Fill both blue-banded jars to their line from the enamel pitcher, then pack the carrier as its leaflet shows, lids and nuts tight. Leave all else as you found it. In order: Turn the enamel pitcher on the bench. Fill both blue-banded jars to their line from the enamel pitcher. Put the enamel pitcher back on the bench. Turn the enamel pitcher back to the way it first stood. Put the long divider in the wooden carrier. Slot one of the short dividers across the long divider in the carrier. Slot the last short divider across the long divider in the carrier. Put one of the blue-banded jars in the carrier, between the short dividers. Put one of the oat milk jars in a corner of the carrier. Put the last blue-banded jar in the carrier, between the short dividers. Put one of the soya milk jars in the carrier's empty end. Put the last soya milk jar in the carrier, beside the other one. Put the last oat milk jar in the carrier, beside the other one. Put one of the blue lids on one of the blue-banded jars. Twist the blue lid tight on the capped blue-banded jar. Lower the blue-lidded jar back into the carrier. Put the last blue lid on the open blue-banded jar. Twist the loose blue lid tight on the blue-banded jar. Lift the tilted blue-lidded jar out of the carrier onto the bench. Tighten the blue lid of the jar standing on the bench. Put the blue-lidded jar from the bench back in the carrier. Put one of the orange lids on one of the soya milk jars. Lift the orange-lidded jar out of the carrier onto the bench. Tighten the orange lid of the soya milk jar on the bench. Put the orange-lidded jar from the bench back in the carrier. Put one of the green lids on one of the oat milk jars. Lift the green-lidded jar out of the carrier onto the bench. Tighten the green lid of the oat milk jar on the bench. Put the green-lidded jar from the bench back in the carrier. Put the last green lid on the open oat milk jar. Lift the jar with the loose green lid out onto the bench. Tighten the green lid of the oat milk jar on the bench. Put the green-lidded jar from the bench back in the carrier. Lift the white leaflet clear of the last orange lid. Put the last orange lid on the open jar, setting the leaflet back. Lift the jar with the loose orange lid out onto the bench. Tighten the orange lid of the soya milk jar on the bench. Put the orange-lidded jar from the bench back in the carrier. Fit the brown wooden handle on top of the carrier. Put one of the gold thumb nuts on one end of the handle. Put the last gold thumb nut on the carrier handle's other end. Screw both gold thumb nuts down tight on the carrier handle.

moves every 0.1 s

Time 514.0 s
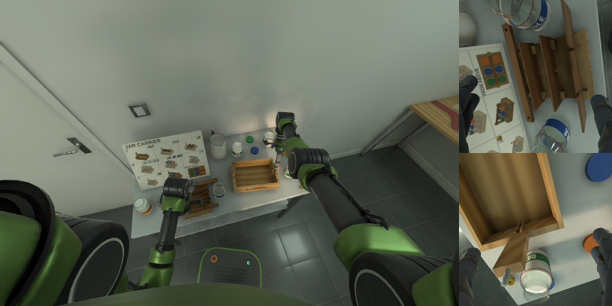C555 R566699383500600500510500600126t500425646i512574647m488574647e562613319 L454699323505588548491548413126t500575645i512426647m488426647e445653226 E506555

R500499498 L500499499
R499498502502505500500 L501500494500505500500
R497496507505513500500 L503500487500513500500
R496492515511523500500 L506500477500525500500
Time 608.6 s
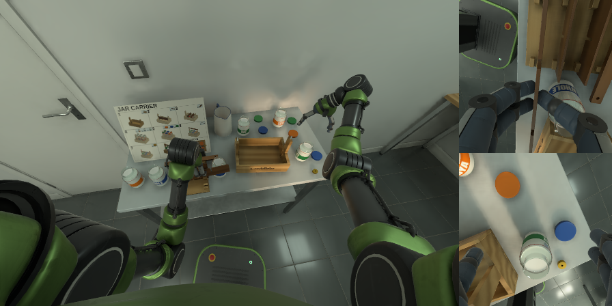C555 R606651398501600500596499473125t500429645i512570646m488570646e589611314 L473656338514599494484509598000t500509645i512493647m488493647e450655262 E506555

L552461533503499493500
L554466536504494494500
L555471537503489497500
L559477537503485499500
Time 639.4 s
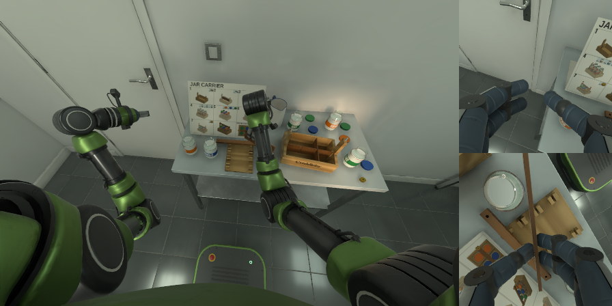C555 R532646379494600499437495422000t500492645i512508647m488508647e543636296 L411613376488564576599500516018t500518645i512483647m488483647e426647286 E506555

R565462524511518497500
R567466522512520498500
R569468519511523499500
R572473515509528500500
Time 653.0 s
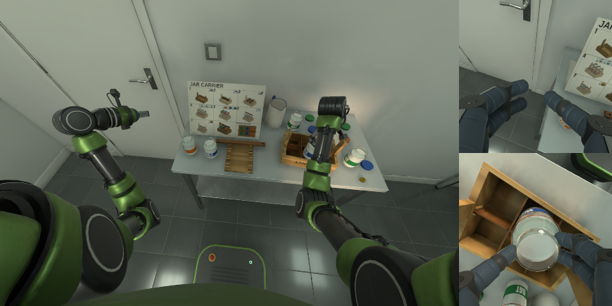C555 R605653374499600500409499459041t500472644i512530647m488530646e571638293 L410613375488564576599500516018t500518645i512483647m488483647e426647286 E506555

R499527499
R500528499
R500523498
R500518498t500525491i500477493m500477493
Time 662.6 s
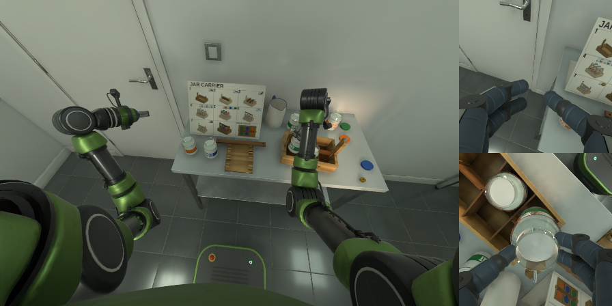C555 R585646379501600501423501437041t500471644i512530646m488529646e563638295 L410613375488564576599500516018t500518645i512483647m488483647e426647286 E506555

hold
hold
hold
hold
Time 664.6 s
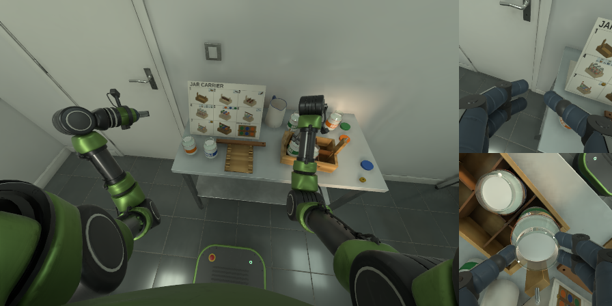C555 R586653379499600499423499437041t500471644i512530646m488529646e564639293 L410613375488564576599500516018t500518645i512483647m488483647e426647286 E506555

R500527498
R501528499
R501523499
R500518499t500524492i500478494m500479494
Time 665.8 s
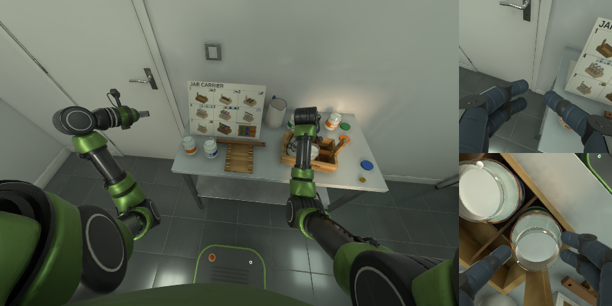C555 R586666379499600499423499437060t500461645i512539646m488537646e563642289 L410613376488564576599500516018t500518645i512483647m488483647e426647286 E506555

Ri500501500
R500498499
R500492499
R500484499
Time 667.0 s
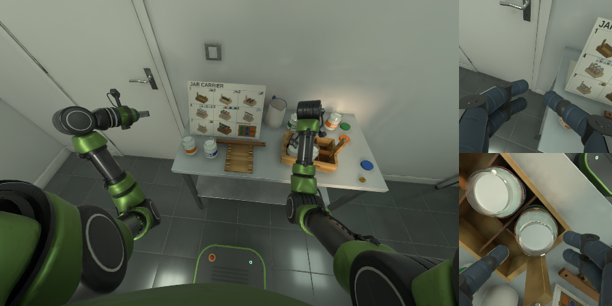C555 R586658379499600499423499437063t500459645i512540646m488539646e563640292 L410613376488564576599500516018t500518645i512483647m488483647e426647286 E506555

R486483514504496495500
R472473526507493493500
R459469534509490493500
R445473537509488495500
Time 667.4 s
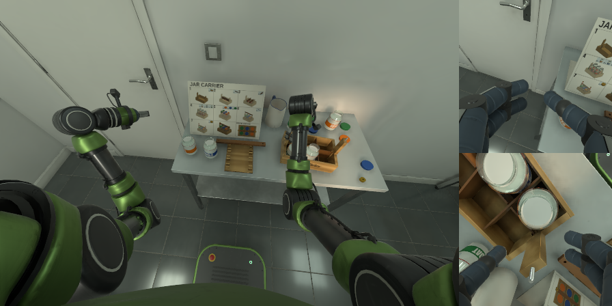C555 R578651387506600506427508432068t500457645i512541646m488542646e559638296 L410613376488564576599500516018t500518645i512483647m488483647e426647286 E506555

R435480535509487498500
R428490527506486501500
R424498517502485503500
R422504508499484503500
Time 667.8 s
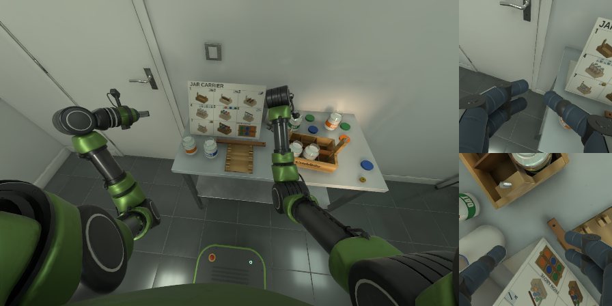C555 R555646398505599514440514422068t500457645i512541646m488542646e550634300 L410613376488564576599500516018t500518645i512483647m488483647e426647286 E506555

R420509501497484503500
R420511495496483503500
R420512492496483503500
R422512488496484503500
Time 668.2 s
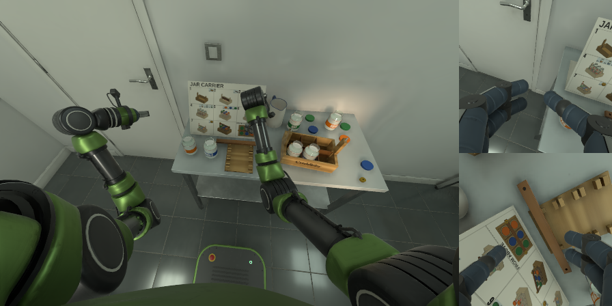C555 R527650398500600510456509411068t500457645i512541646m488542646e540632300 L410613376488564576599500516018t500518645i512483647m488483647e426647286 E506555

R422512486496484503500
R422511484496485502500
R422511483497484501500
R424511481497485499500
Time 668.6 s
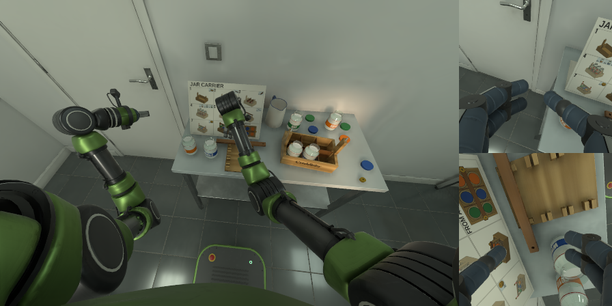C555 R499654393497600505473504404068t500457645i512541646m488542646e530630299 L411613376488564576599500516018t500518645i512483647m488483647e426647286 E506555

R429511480497486498500
R441508482497488498500
R457506485498491498500
R477503491
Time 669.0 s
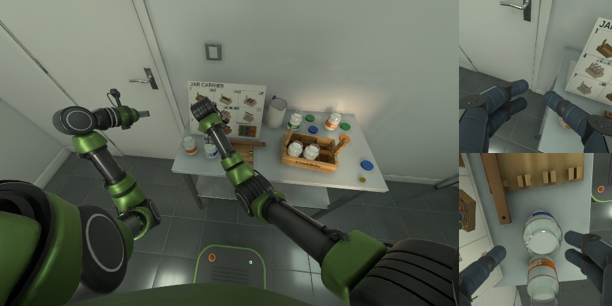C555 R478658387499600501488501401068t500457645i512541646m488542646e521626298 L411613376488564576599500516018t500518645i512483647m488483647e427647286 E506555

R491501495
R499499498500499500500
hold
hold
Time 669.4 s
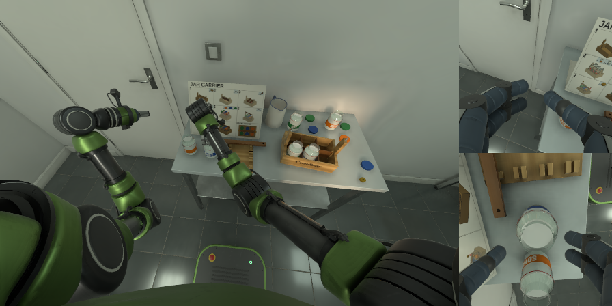C555 R475658386500600500490500400068t500457645i512541646m488542646e519625298 L411613376488564576599500516018t500518645i512483647m488483647e427647286 E506555

R501508498t500501500m500500501
R501517498t500505500i500496500m500496500
R502524498t500502500i500499500m500498500
R502523498t500507500i500494500m500495500
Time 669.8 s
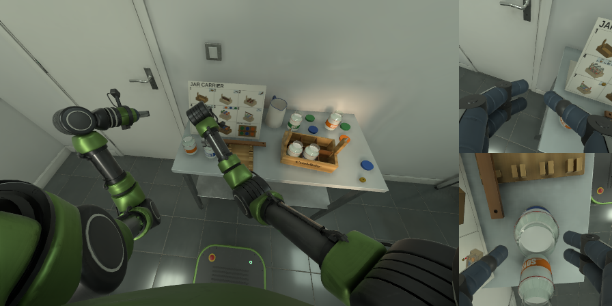C555 R475663386500600500490500400063t500460645i512540646m488540646e520626297 L411613376488564576599500516018t500518645i512483647m488483647e427647286 E506555

R501515498t500499500i500501500m500500501
R501507498500500500500i500501500m500501500
hold
Rt500505500i500495500m500496499
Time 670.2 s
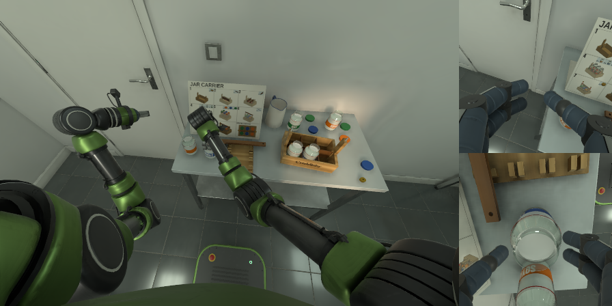C555 R475667385500600500490500400063t500459645i512540646m488540647e520627296 L411613376488564576599500516018t500518645i512483647m488483647e427647286 E506555

Rt500512500i500488500m500488500
Rt500512500i500488500m500488500
Rt500512500i500488500m500488500
Rt500502500i500499500m500499500
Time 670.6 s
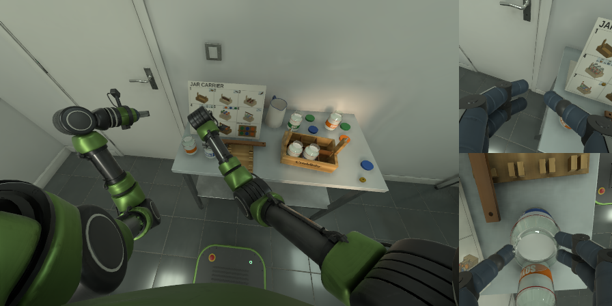C555 R475667385500600500490500400044t500469646i512530647m488530647e520627296 L411613376488564576599500516018t500518645i512483647m488483647e427647286 E506555

Rt500515495i500490497m500490497
Rt500528489i500480494m500480494
Rt500533485i500475491m500475491
Rt500531487m500475492
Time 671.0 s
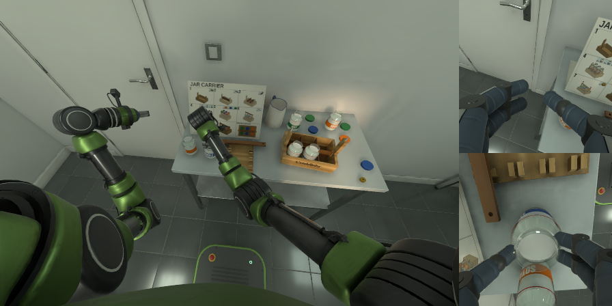C555 R475667385500600500490500400041t500471644i512530646m488530646e520627296 L411613376488564576599500516018t500518645i512483647m488483647e427647286 E506555

Rt500533486i500471490m500472490
hold
hold
R502489500
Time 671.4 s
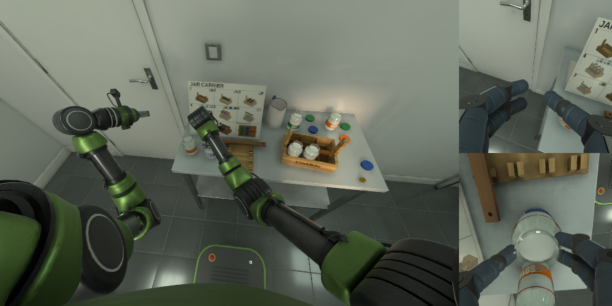C555 R475667385500600500490500400041t500472644i512530646m488530646e520627296 L411613376488564576599500516018t500518645i512483647m488483647e427647286 E506555

R505479500500501501500
R519471504500505502500
R537468508499510502500
R555470513499514503500
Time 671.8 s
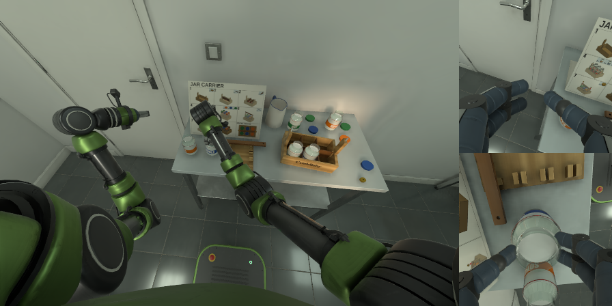C555 R481660387499600500485499401041t500472644i512530646m488530646e523627298 L411613376488564576599500516018t500518645i512483647m488483647e427647286 E506555

R566473516499516503500
R571477518499517502500
R573480520500518501500
R573482520501518500500
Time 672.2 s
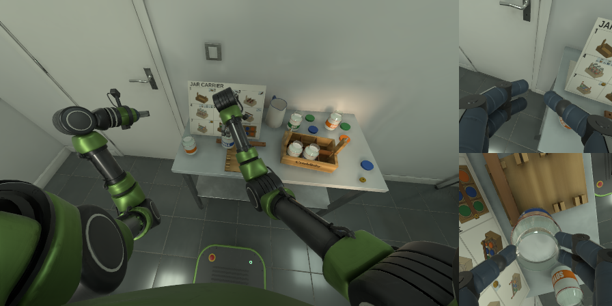C555 R503652393496600499466498406041t500472644i512530646m488530646e531627302 L411613375488564576599500516018t500518645i512483647m488483647e426647286 E506555

R573484520502517499500
R574486519502517499500
R575488519503516499500
R575489518504516499500
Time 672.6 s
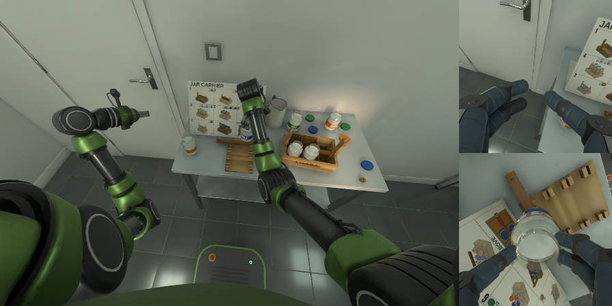C555 R528648400496600502448500415041t500472644i512530646m488530646e541626307 L411613375488564576599500516018t500518645i512483647m488483647e426647286 E506555

R575490518505516499500
R575490516506517499500
R575490514506517500500
R576490510506517500500
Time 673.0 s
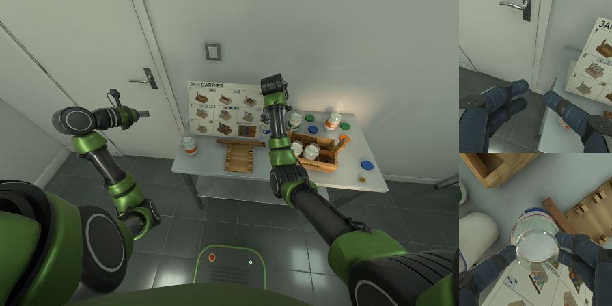C555 R554645407498600509432505427041t500472644i512530646m488530646e551625309 L410613375488564576599500516018t500518645i512483647m488483647e426647286 E506555

R577490506505517501500
R577491498503517501500
R576493490500516501500
R574495480497515500500
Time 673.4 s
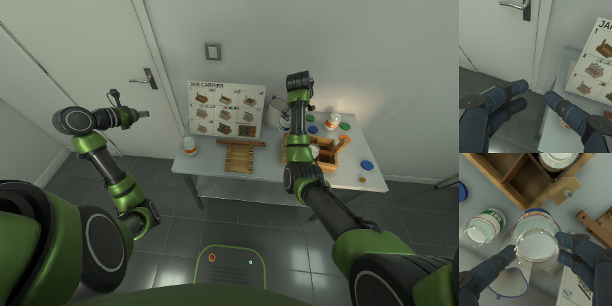C555 R580643408499599513419506442041t500472644i512530646m488530646e561623311 L410613375488564576599500516018t500518645i512483647m488483647e426647286 E506555

R572496473494514500500
R568497468492513500500
R561499466490511500500t500532487m500471490
R544505473492508500500
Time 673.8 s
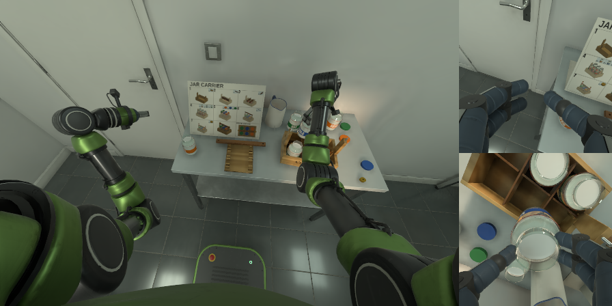C555 R603643398499600505411502455041t500472644i512530646m488530646e572623310 L410613375488564576599500516018t500518645i512483647m488483647e426647286 E506555

R525511483495505499500
R510510492
hold
hold
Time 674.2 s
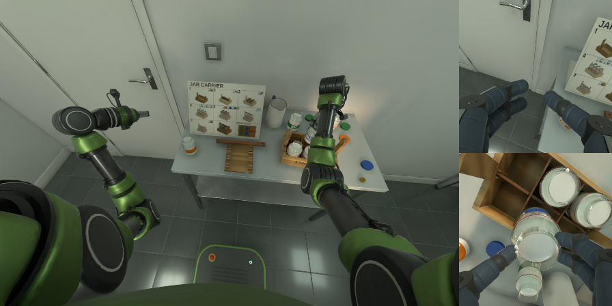C555 R610646394500600500409500459041t500472644i512530646m488530646e574623309 L410613375488564576599500516018t500518645i512483647m488483647e426647286 E506555

hold
hold
hold
hold
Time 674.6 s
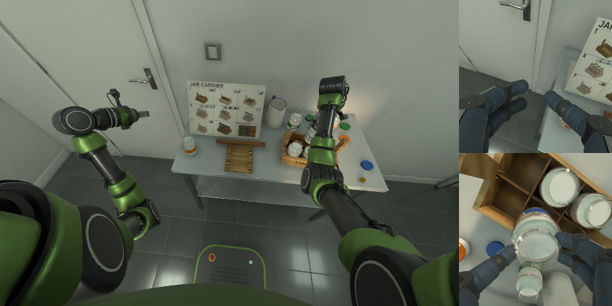C555 R610646394500600500409500459041t500472644i512530646m488530646e574623309 L410613375488564576599500516018t500518645i512483647m488483647e426647286 E506555

hold
hold
hold
hold
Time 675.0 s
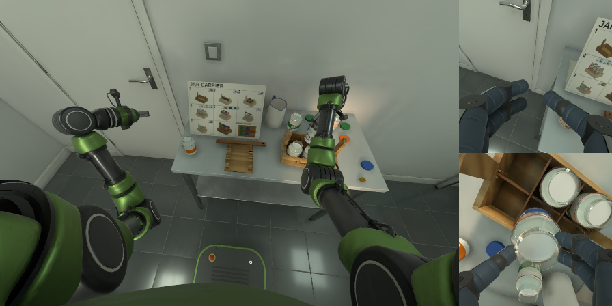C555 R610646394500600500409500459041t500472644i512530646m488530646e574623309 L410613375488564576599500516018t500518645i512483647m488483647e426647286 E506555

hold
R500504499499500501500
R500510499
R500515499
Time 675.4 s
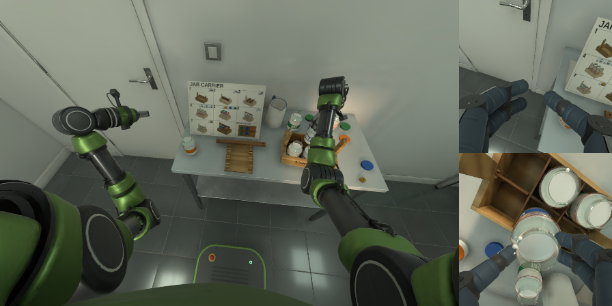C555 R610648394500600499409499459041t500472644i512530646m488530646e574623309 L410613375488564576599500516018t500518645i512483647m488483647e426647286 E506555

R500515499500500501500
R500509499
hold
hold
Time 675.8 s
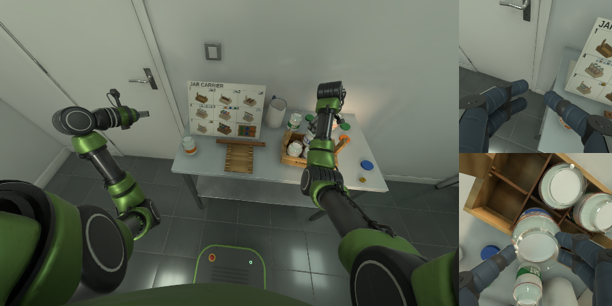C555 R610652394499600499409499459041t500472644i512530646m488530646e574625308 L410613375488564576599500516018t500518645i512483647m488483647e426647286 E506555

hold
R500508499
R500519499
R500528498
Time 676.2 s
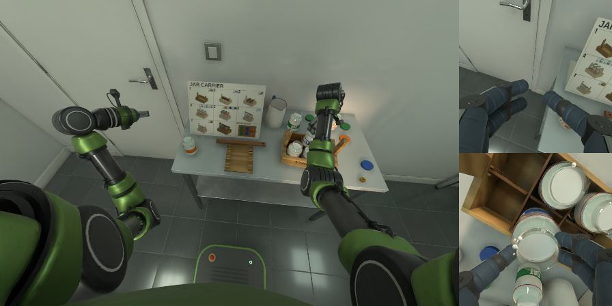C555 R610655394499600499409499459041t500472644i512530646m488530646e574625307 L410613375488564576599500516018t500518645i512483647m488483647e426647286 E506555

R500527498
R500522498
R500517498t500524492i500477493m500478493
R500509499t500508498i500492498m500492498
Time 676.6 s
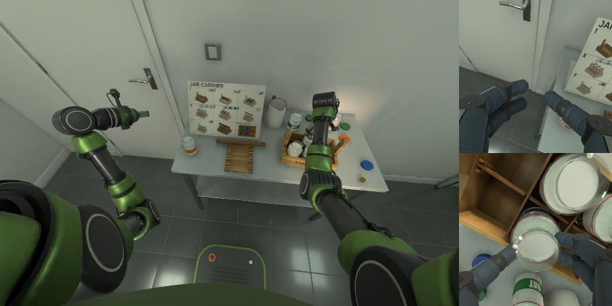C555 R610664394499600499409499459041t500472644i512530646m488530646e574627305 L410613375488564576599500516018t500518645i512483647m488483647e426647286 E506555

Rt500499500i500501500m500501500
Rt500498500i500502500m500502500
Rt500498500i500503500m500503500
Rt500497500i500504500m500504500
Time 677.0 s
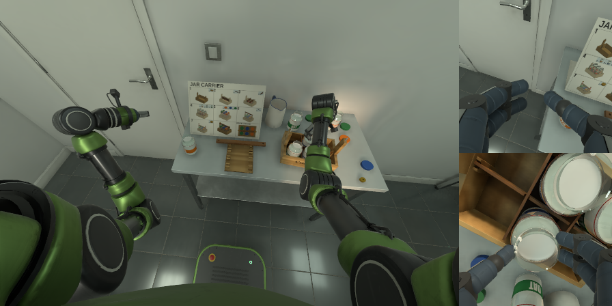C555 R610665395499600499409499459047t500468644i512532646m488532646e574627306 L410613376488564576599500516018t500518645i512483647m488483647e426647286 E506555

Rt500491500i500508500m500509500
Rt500491501m500507500
hold
Rm500501500
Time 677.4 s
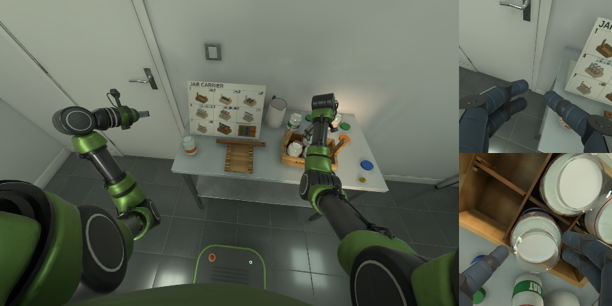C555 R610665394499600499409499459063t500460645i512539646m488540646e574628305 L410613376488564576599500516018t500518645i512483647m488483647e426647286 E506555

R500498499
R500492499
R500484499
R500479499
